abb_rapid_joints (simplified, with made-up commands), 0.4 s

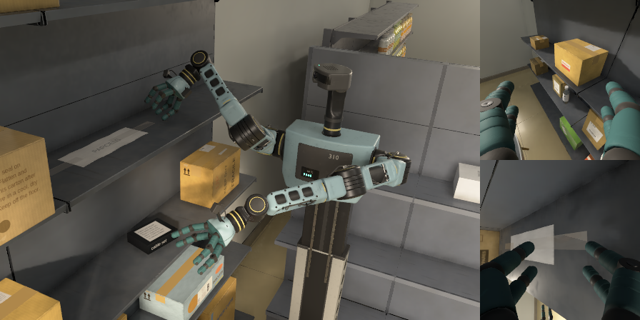R joints 112 -10 48 108 -79 -106 94, 356 -538 1568, 63 -43 -64, -71 0 -70, 63, tips 19 -40 131, 19 40 131, -19 39 131, -19 -40 131. L joints 100 -18 -118 35 -108 18 -37, 723 -190 1339, 79 -51 -34, -54 -84 0, 112, tips 19 66 131, 19 -66 131, -19 -66 131, -19 66 131. Torso joints 928. Camera 1568 324 2069, -83 -37 -42, -43 90 5
T_ROB_R: MoveAbsJ [112.5,-9.6,47.9,108.2,-78.8,-105.8,93.9], v10, fine, tool0;
T_ROB_R: g_MoveTo 63.1;
T_ROB_R: Set_thumb [18.7,-39.7,130.8];
T_ROB_R: Set_index [18.6,39.6,130.8];
T_ROB_R: Set_middle [-18.6,39.3,130.8];
T_ROB_R: Set_ring [-18.6,-39.6,130.9];
T_ROB_L: MoveAbsJ [100.3,-17.5,-118.3,34.6,-108.2,17.7,-36.8], v10, fine, tool0;
T_ROB_L: g_MoveTo 111.7;
T_ROB_L: Set_thumb [18.6,66.1,131.0];
T_ROB_L: Set_index [18.6,-66.1,131.0];
T_ROB_L: Set_middle [-18.6,-66.1,131.0];
T_ROB_L: Set_ring [-18.6,66.1,131.0];
Set_torso [927.8];

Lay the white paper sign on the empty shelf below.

T_ROB_R: MoveAbsJ [112.9,-10.0,47.4,107.9,-78.9,-106.0,94.7], v10, fine, tool0;
T_ROB_R: g_MoveTo 68.3;
T_ROB_R: Set_thumb [18.8,-42.8,130.8];
T_ROB_R: Set_index [18.6,42.6,130.8];
T_ROB_R: Set_middle [-18.6,42.8,130.8];
T_ROB_R: Set_ring [-18.6,-42.9,130.9];
T_ROB_L: MoveAbsJ [100.3,-17.4,-118.4,34.8,-108.3,17.7,-36.7], v10, fine, tool0;
